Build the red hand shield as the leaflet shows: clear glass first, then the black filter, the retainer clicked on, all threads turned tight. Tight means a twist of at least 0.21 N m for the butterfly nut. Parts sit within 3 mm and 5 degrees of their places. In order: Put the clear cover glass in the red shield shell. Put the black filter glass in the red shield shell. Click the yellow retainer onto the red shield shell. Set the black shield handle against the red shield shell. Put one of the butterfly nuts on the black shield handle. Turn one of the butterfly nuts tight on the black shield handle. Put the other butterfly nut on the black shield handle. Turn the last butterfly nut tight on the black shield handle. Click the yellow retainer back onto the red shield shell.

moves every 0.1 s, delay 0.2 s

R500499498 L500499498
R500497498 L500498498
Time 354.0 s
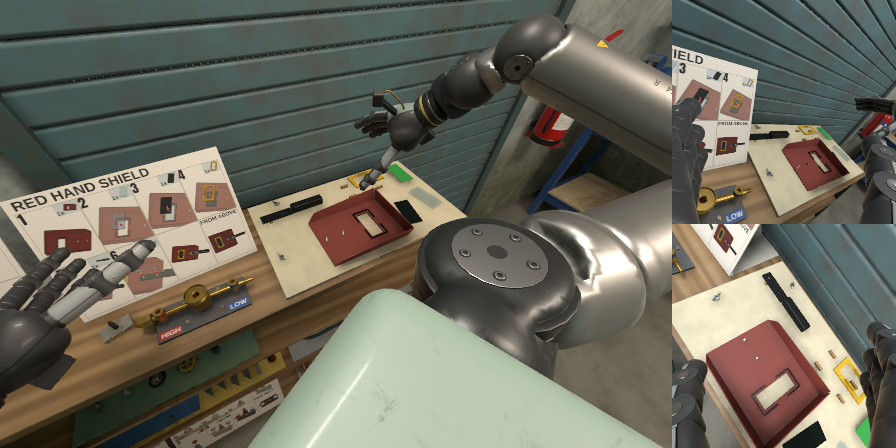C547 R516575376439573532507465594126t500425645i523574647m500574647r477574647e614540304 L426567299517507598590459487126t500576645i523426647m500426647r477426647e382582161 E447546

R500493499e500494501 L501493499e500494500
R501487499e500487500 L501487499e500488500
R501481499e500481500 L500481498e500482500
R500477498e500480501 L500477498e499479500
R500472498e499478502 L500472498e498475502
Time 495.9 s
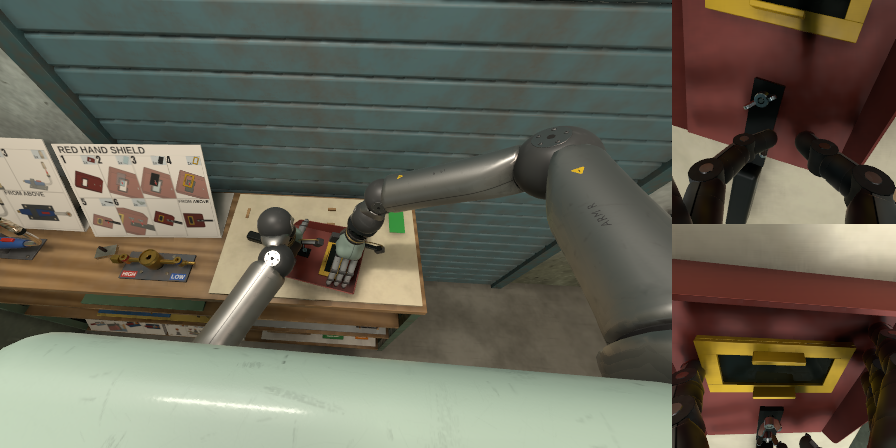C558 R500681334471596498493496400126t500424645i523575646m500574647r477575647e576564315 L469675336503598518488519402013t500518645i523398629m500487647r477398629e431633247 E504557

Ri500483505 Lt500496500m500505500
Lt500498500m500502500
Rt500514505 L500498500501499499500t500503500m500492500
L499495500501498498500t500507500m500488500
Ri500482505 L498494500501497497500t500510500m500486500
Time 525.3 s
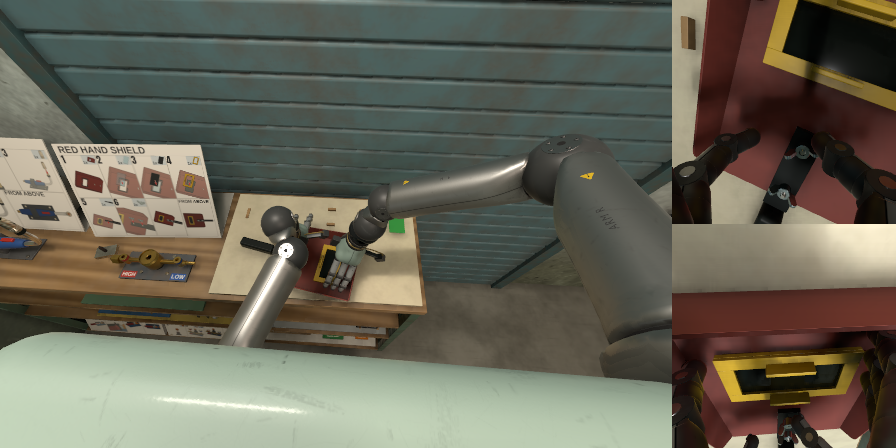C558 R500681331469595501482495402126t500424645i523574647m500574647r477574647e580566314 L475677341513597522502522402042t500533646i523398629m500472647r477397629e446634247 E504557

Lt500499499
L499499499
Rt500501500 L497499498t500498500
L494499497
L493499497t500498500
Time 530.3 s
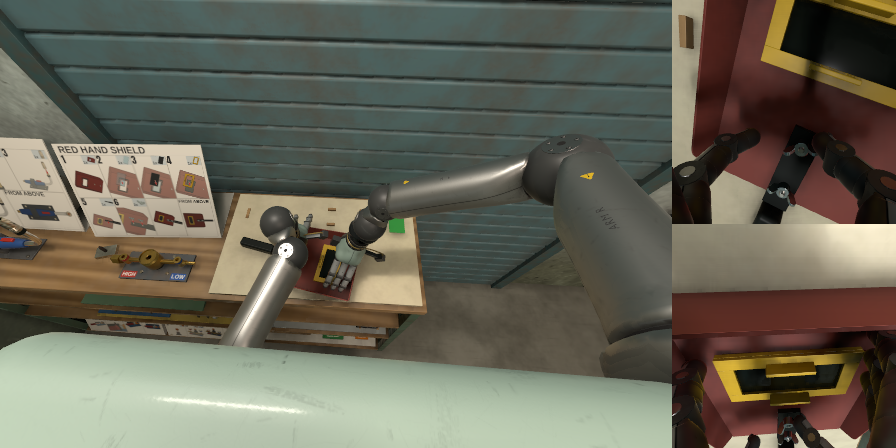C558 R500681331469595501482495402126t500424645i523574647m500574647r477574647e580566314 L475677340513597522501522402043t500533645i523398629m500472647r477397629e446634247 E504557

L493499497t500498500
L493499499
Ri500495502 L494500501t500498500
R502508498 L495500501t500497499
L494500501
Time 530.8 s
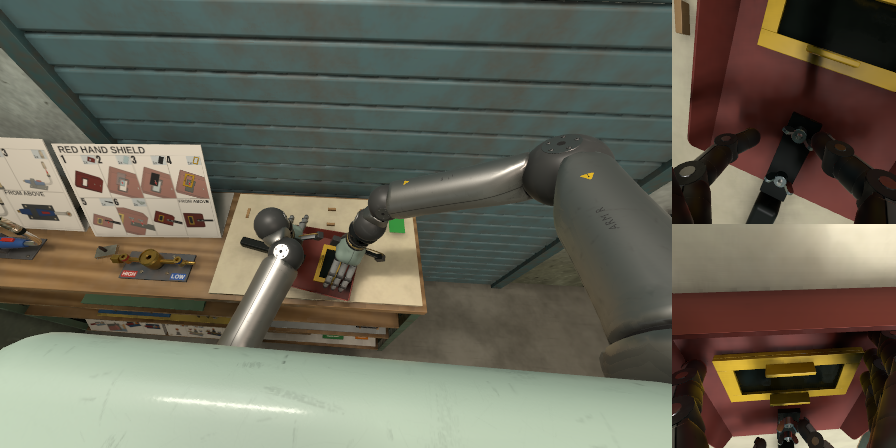C558 R500681331469595501482496402126t500424645i523574646m500574647r477574647e580566314 L471677340513597522501522402042t500532645i523398629m500472647r477397629e445634246 E504557

L494500501t500497499
Ri500495503 L495500503
L495499504
L496499505
L497499505t500498500
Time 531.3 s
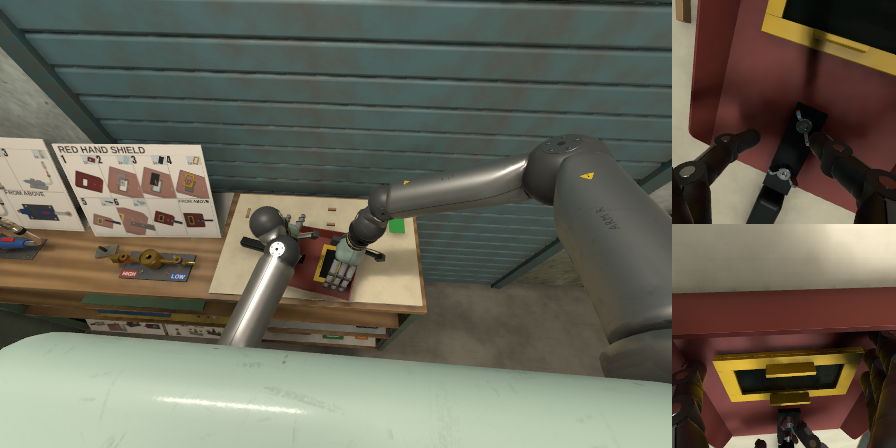C558 R500681332469595501482496402126t500424645i523574646m500574647r477574647e580566314 L469677341513597522501522402040t500530645i523398629m500472647r477397629e446634246 E504557

L498499505
Ri500494502 L498500506t500497500
L499500506
L499500506
L500499506t500496499
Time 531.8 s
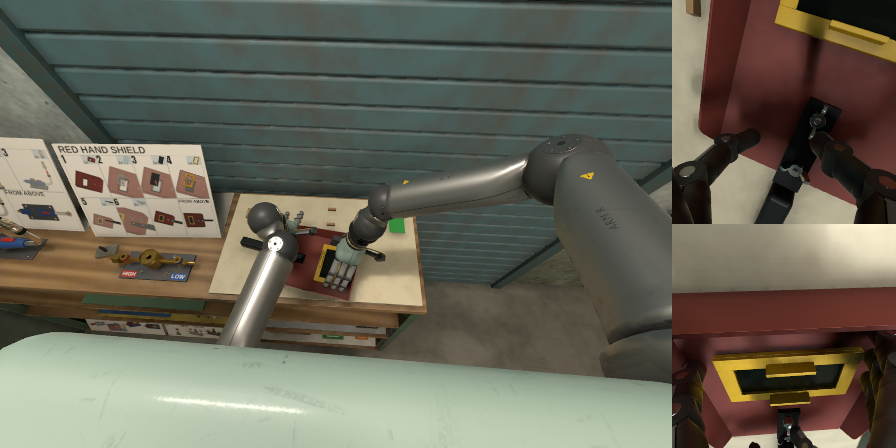C558 R500681332469595501482495402126t500424645i523574647m500574647r477574647e580566314 L467677344513597522501522402041t500531645i523398629m500472647r477397629e447633248 E504557

L502499506
L503499505
Rt500502501 L503500505t500496499
L504500505
L505499504
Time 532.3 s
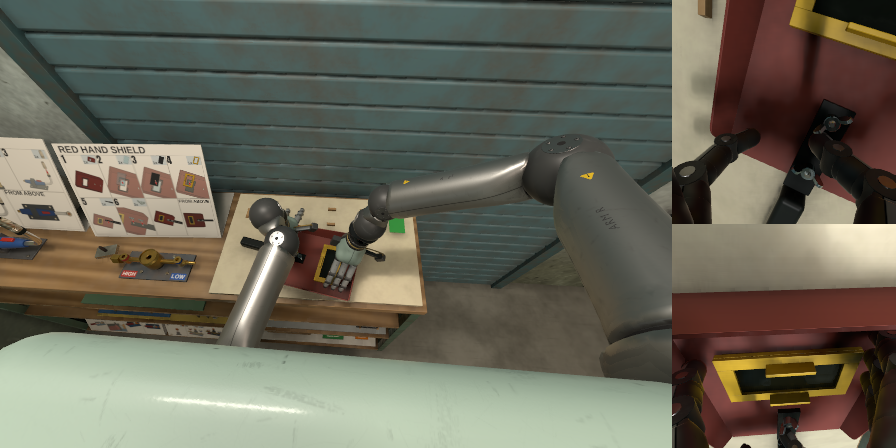C558 R500681332469595501482496402126t500424645i523574647m500574647r477574647e580566314 L468677346513597522501522402040t500530645i523398629m500472647r477397629e448633251 E504557

L506499503
L506500502
L506500502
L506500501
L506500499
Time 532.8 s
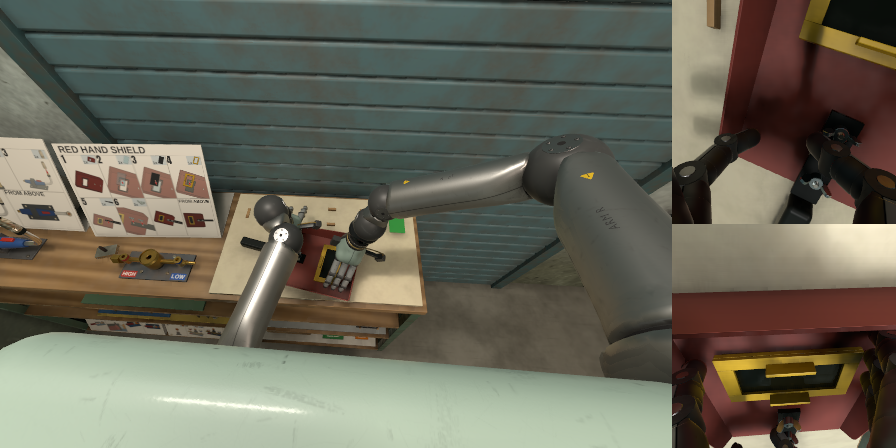C558 R500681331469595501482496402126t500424645i523574647m500574647r477574647e580566314 L470677348513597522501522402037t500528644i523398629m500472647r477397629e450633253 E504557

L506500498t500501501
R501507498 L506500497t500502501
L507500497t500503501
L506500496t500504501
L505500495
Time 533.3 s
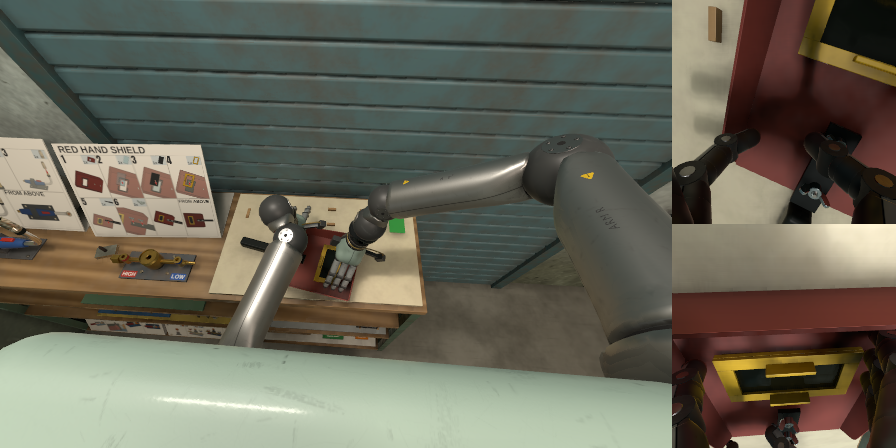C558 R500681331469595501482496402126t500424645i523574647m500574647r477574647e580566314 L473677348513597522501522402036t500526644i523398629m500472647r477397629e450633253 E504557

L504500494t500505501
Ri500493502 L504501494t500506501
L503501494
L502501494t500506501
L500501493t500506501
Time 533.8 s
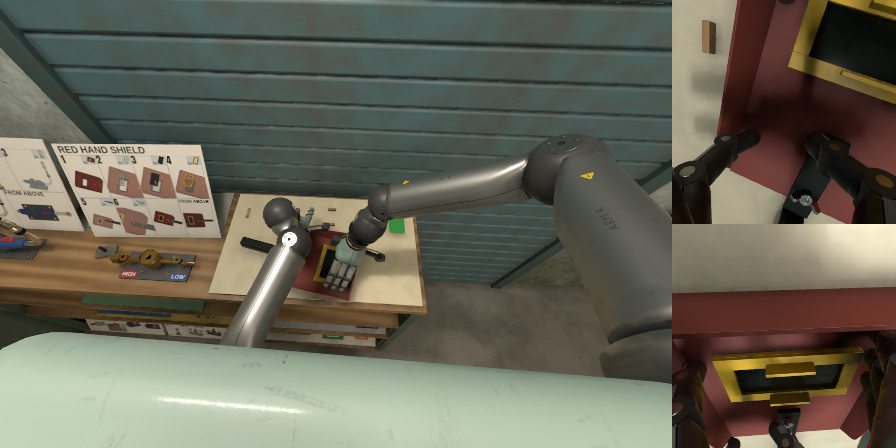C558 R500681331469595501482496402126t500424645i523574646m500574647r477574647e580566314 L476677346513597522501522402037t500527645i523398629m500472647r477397629e449633252 E504557

L500501492t500506501
Ri500493503 L499500492
L498500493
L496500494t500505500
R502508498 L496500495t500504500
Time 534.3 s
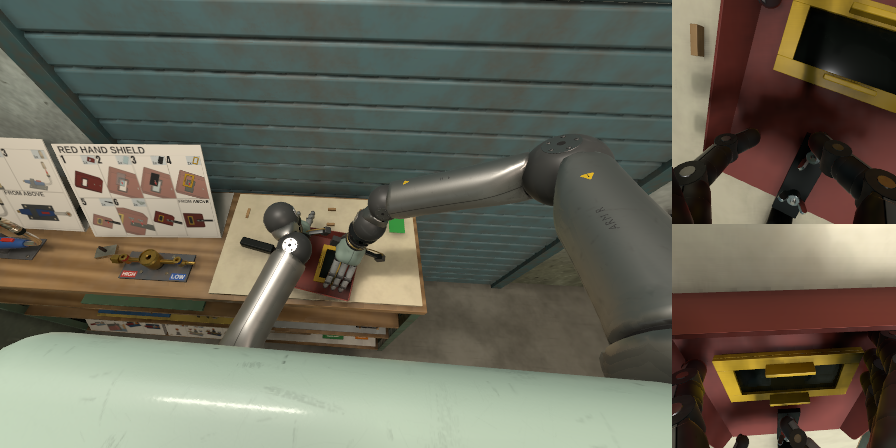C558 R500681331469595501482496402126t500424645i523574646m500574647r477574647e580566314 L476677343513597522501522402040t500530645i523398629m500472647r477397629e447633250 E504557

L496500495
L496500495t500502500
L495500496t500501500
L494500497
L493500498t500499500
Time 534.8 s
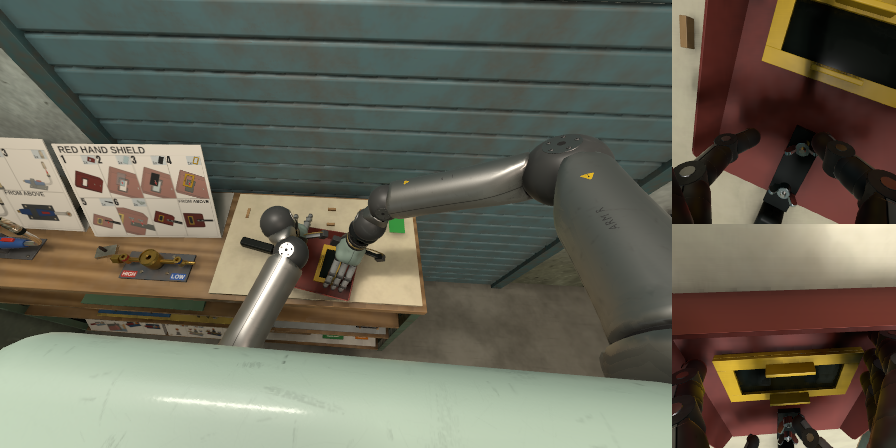C558 R500681331469595501482496402126t500424645i523574646m500574647r477574647e580566314 L475677340513597522501522402042t500533645i523398629m500472647r477397629e446634247 E504557

L494500498
L494499499
L494499500t500498500
L494500501
L494500501
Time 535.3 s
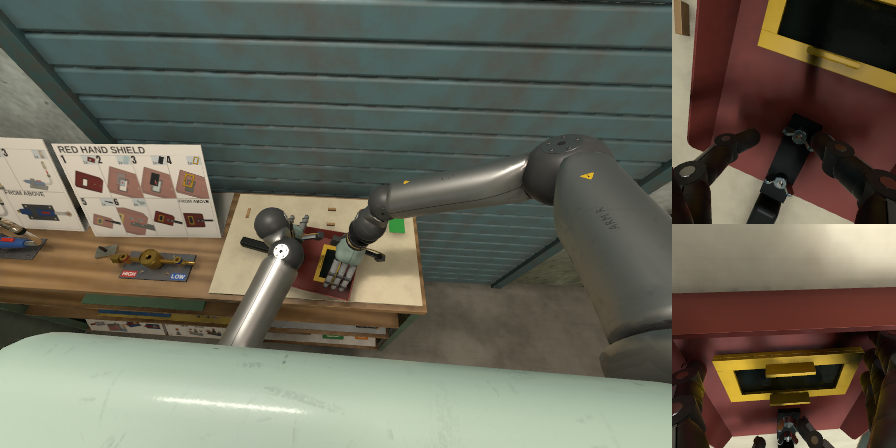C558 R500681331469595501482496402126t500424645i523574646m500574647r477574647e580566314 L471677340513597522501522402042t500532645i523398629m500472647r477397629e446634246 E504557

L494500501t500498500
Ri500492503 L495500503t500498500
L496500504t500497500
L496499505t500497499
L496499505
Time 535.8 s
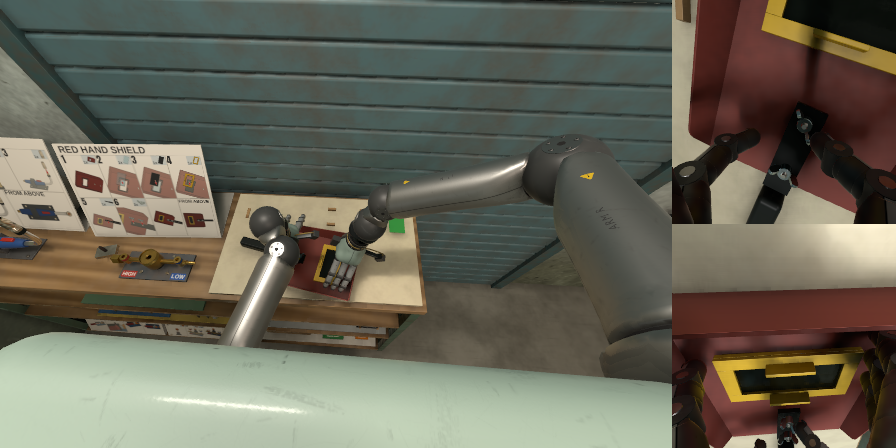C558 R500681332469595501482496402126t500424645i523574646m500574647r477574647e580566314 L469677341513597522501522402041t500531645i523398629m500472647r477397629e446634246 E504557

Rt500503501 L497499505t500497499
L499499506
L499499506
L499500506t500496499
L500500506
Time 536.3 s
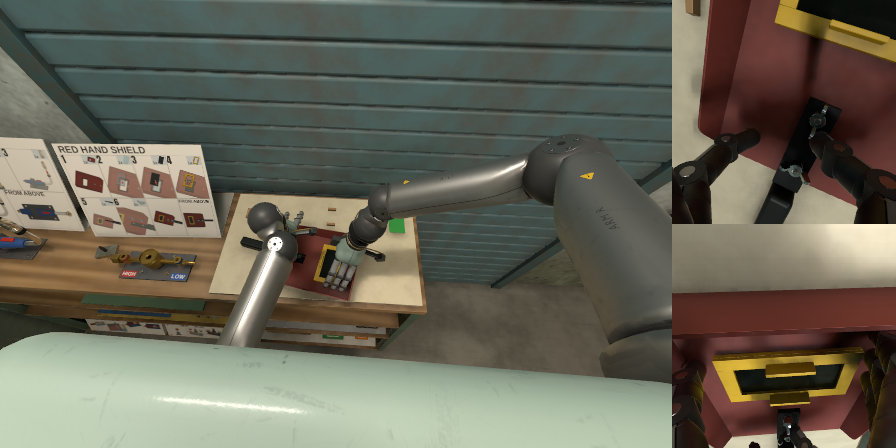C558 R500681332469595501482496402126t500424645i523574646m500574647r477574647e580566314 L468677344513597522501522402041t500531645i523398629m500472647r477397629e447634248 E504557

Ri500492504 L502499506
L503499506
L504499506
Ri500492503 L500500499t500494500
Lt500493499
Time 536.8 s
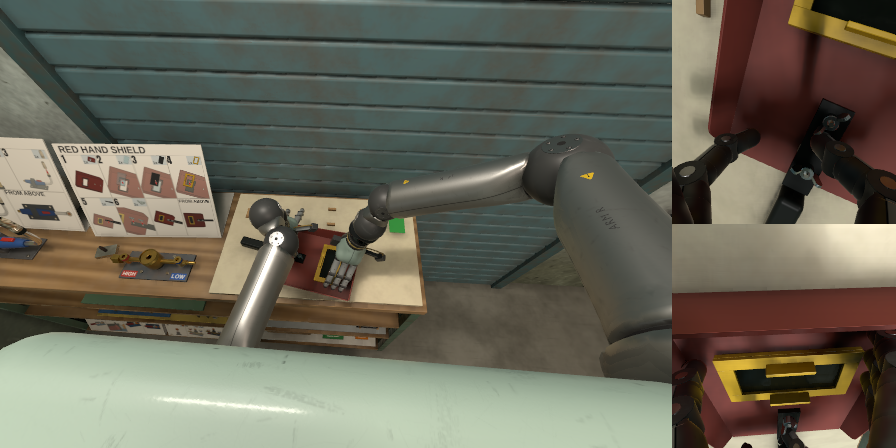C558 R500681332469595501482495402126t500424645i523574647m500574647r477574647e580566314 L468677346513597521501521402042t500532645i523398629m500472647r477397629e449633251 E504557

Ri500492502 Lt500493499
hold
Rt500503502
Lt500497500
hold
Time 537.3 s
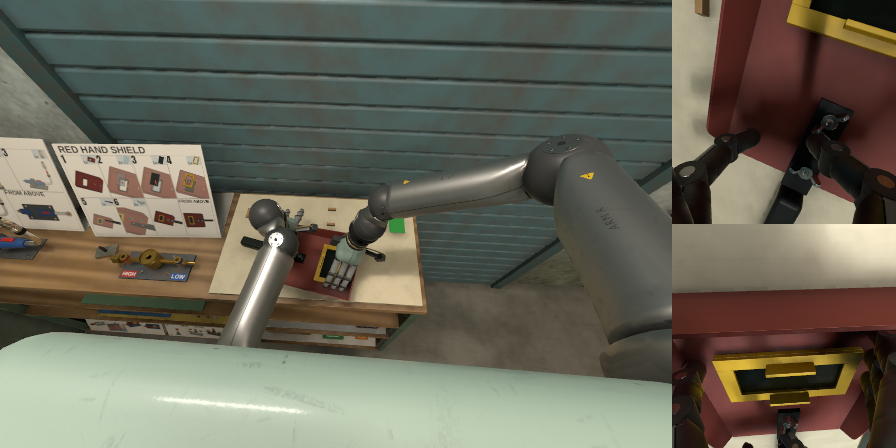C558 R500681332469595501482495402126t500424645i523574647m500574647r477574647e580566314 L468677346513597522501522402038t500528645i523398629m500472647r477397629e449633250 E504557

L500497498500499500500t500498500
L500495495m500502500
L499491496t500499500
Rt500503501 L500488498500501500500t500494499i500501501m500509498r500501501
L501490498500510502500t500486496i500503503m500521493r500504503
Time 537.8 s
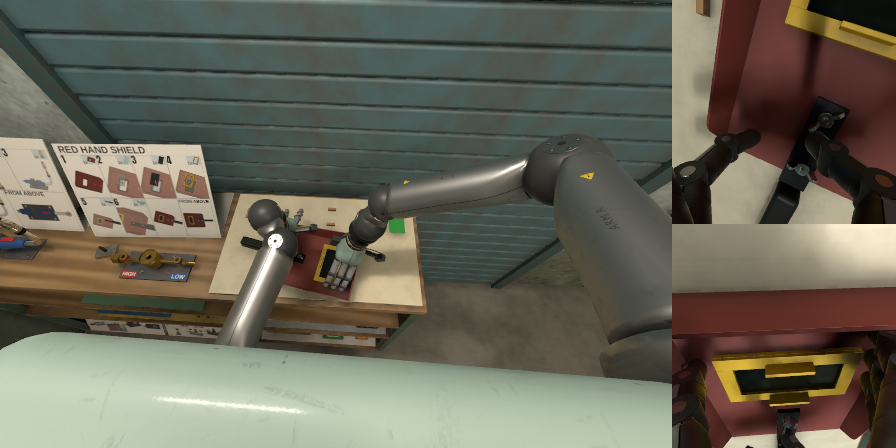C558 R500681331469595501482495402126t500424645i523574647m500574647r477574647e580566314 L468676345512597522501522402036t500527645i523398629m500473647r477397629e447633249 E504557

L503496496500521503500t500499500i500500499m500501500r500501500
L503500495500528504500t500500501i500499499m500497502r500499499
Rt500503501 L504501494500529504500t500499502m500496504
L504500495500529504500m500502501
L504500495501528503500t500496500m500505500
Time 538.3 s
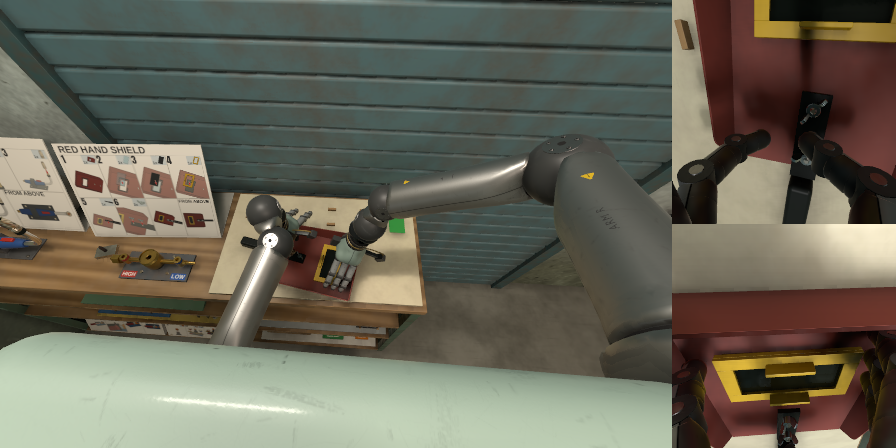C558 R500681331469595501482496402126t500424645i523574647m500574647r477574647e580566314 L468673343514597518469521407024t500522644i523398630m500480646r477398629e444633249 E504557

Rt500503501 L503501495501528503500t500495500m500506500
L504501494501528503500t500495500m500505500
L504500495501529502500t500495500m500505500
L503500495501527502500t500495500m500505500
Rt500504501 L502500497500517501500t500495500m500505500
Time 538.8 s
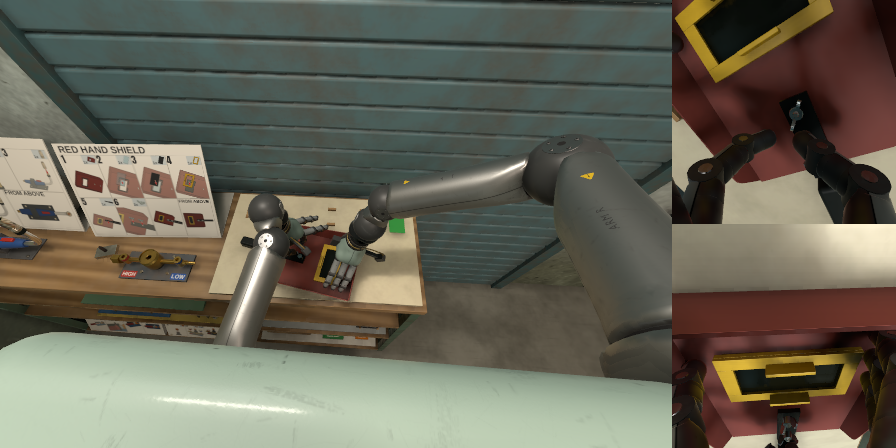C558 R500681331469595501482496402126t500424645i523574647m500574647r477574647e580566314 L471673340516598512425520437012t500516645i523397629m500487647r477397629e447633248 E504557

Lt500495500m500505500
L500499500500501500500t500495500m500505500
Lt500495500m500505500
L500500499t500491496i500502502m500513493r500502502
L502505496t500481490i500505504m500528483r500505505
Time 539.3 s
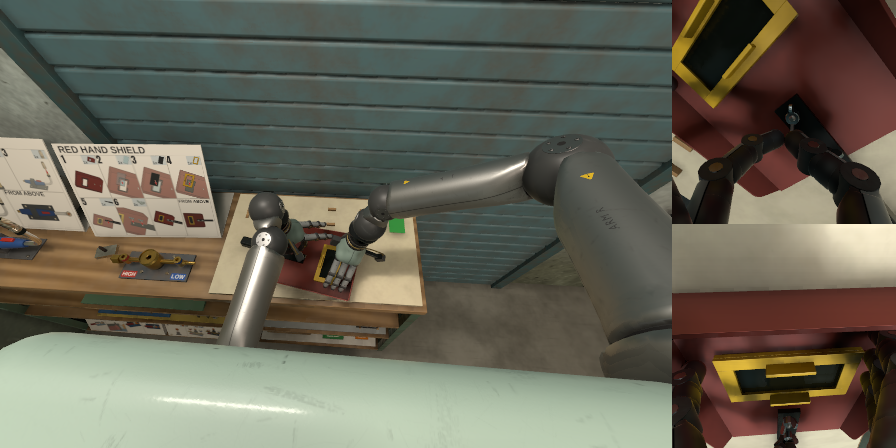C558 R500681331469595501482496402126t500424644i523574646m500574647r477574647e580566314 L471673339517598509413519454000t500509645i523397629m500493647r477397629e450633247 E504557

Rt500504502i500491503 L504510493t500484492i500506505m500524486r500506505
L504510494t500491496i500506505m500514494r500507505
L502508497t500499499i500506505m500504498r500506505
L500506499i500506505m500504498r500507505
L500506500t500496498i500503502m500509496r500506504
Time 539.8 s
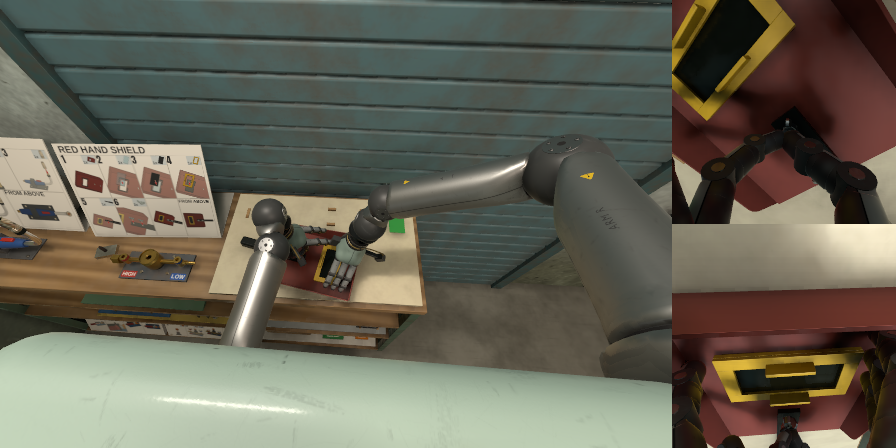C558 R500681332469595501482495402126t500424644i523574646m500574647r477574647e580566314 L472677337517598509413519454000t500507644i523404634m500495647r477405635e450633245 E504557

L500507500t500487493i500500499m500524486r500501501
Rt500505502 L500507500t500479487i500499499m500536474r500502501
Lt500479486i500505503m500537472r500503502
Rt500505503 Lt500482488i500507504m500534475r500504503
Lt500484490i500507504m500531479r500505503
